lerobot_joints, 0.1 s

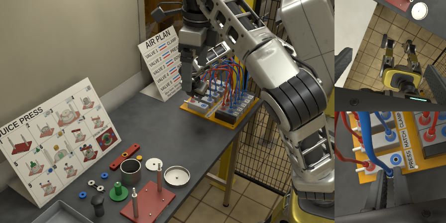R joints 105 38 -127 84 -97 91 -30, 485 -363 128, -10 -56 -82, -96 26 -6, 11. L joints 162 23 -127 68 149 -115 36, 361 182 563, 0 0 -100, 0 -100 0, 110. Torso joints 468. Base. Camera 183 828 952, 28 -75 -60, -93 -36 0
{"right_j1.pos": 104.6, "right_j2.pos": 38.3, "right_j3.pos": -127.2, "right_j4.pos": 84.3, "right_j5.pos": -96.6, "right_j6.pos": 91.2, "right_j7.pos": -30.3, "right_grip.pos": 10, "left_j1.pos": 161.7, "left_j2.pos": 22.7, "left_j3.pos": -127.4, "left_j4.pos": 67.7, "left_j5.pos": 148.6, "left_j6.pos": -115.1, "left_j7.pos": 36.1, "left_grip.pos": 100, "t1.pos": 467.7, "forward.pos": 0.0, "left.pos": 0.0, "turn_left.pos": 0.0}

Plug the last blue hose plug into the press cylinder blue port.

{"right_j1.pos": 102.1, "right_j2.pos": 41.4, "right_j3.pos": -126.6, "right_j4.pos": 85.4, "right_j5.pos": -101.7, "right_j6.pos": 92.5, "right_j7.pos": -32.8, "right_grip.pos": 0, "left_j1.pos": 161.7, "left_j2.pos": 22.7, "left_j3.pos": -127.4, "left_j4.pos": 67.7, "left_j5.pos": 148.6, "left_j6.pos": -115.1, "left_j7.pos": 36.1, "left_grip.pos": 100, "t1.pos": 467.8, "forward.pos": 0.0, "left.pos": 0.1, "turn_left.pos": 0.0}
